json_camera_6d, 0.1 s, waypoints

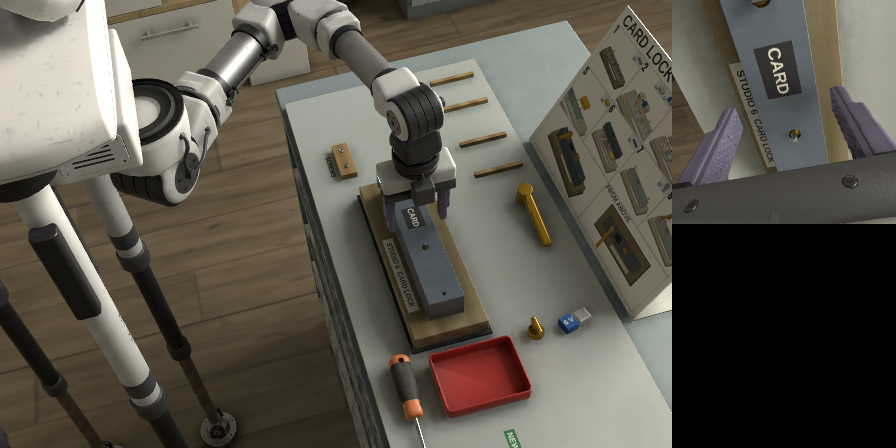R 128 -12 1346, 8 63 77, 97 -24 9, 72. Base. Camera 2013, -10 -63 -77
{"arm": {"position": [0.128, -0.012, 1.346], "rotation": [-0.242, -0.739, 0.628, 0.967, -0.240, 0.090], "gripper": 0.072}, "base": [0.000, 0.000, 0.000]}

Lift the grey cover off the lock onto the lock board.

{"arm": {"position": [0.130, -0.007, 1.343], "rotation": [-0.240, -0.733, 0.637, 0.966, -0.246, 0.081], "gripper": 0.072}, "base": [0.000, 0.000, 0.000]}
